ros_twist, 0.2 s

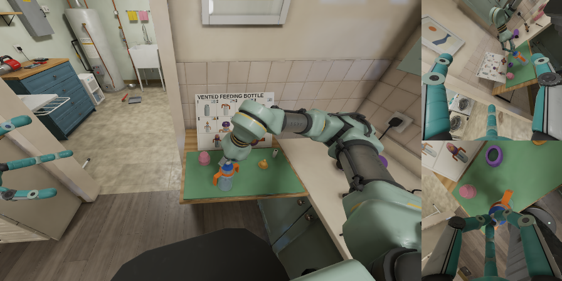R 443 -172 186, 37 3 -93, -92 -10 -37, 13, tips 0 -10 142, 16 4 145, -17 5 145. L 402 265 357, 23 -97 -7, -91 -19 -37, 142, tips 0 82 147, 71 -41 147, -71 -41 147. Base. Camera 106 -20 593, 73 -19 -66, -25 -97 0

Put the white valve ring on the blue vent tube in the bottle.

right_twist: {linear: {x: -0.002, y: 0.000, z: -0.005}, angular: {x: 0.22, y: -0.01, z: 0.00}}
right_gripper: {position: 0.000}
right_thumb: {thumb_x: 0.000, thumb_y: 0.000, thumb_z: 0.000}
right_index: {index_x: 0.000, index_y: 0.000, index_z: 0.000}
right_middle: {middle_x: 0.000, middle_y: 0.000, middle_z: 0.000}
left_twist: {linear: {x: 0.000, y: 0.000, z: 0.000}, angular: {x: 0.00, y: 0.00, z: 0.00}}
left_gripper: {position: 0.142}
left_thumb: {thumb_x: 0.000, thumb_y: 0.000, thumb_z: 0.000}
left_index: {index_x: 0.000, index_y: 0.000, index_z: 0.000}
left_middle: {middle_x: 0.000, middle_y: 0.000, middle_z: 0.000}
cmd_vel: {linear: {x: 0.000, y: 0.000}, angular: {z: 0.00}}
